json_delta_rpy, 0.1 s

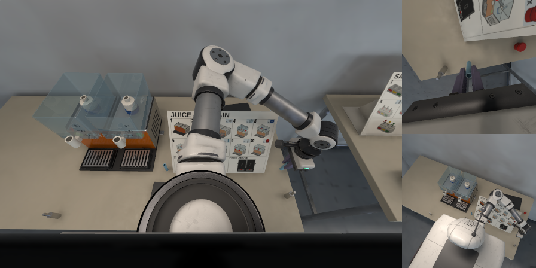R 478 -346 114, 0 1 -100, 100 -1 0, 13. Base. Head 0 58. Camera 239 0 726, 53 0 -85, 0 -100 0

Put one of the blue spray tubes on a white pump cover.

{"arm": {"grip": 0.06}, "base": {"forward": -2.1, "left": 3.2, "turn_left": 0.0}}
